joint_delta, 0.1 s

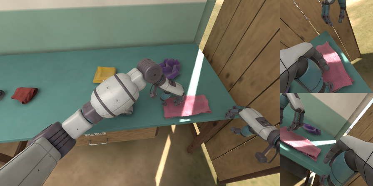R joints -24 32 33 137 40 -43 6, 421 -452 878, 35 0 -94, 94 1 35, 35, tips 21 30 153, 30 86 154, 6 86 154. L joints 62 12 -57 99 59 -75 -25, 570 -208 856, 0 -3 -100, 0 100 -3, 35, tips 22 -30 153, 30 -86 155, 6 -86 155. Torso joints 491. Base. Head -6 52. Camera 184 -8 1450, 62 -6 -78, -10 -99 0

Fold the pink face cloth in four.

R500500500500500500500501t500500500i500500500m500500500 L493499496492494511492501t499500500i500500500m500500500 B500500500 E500500
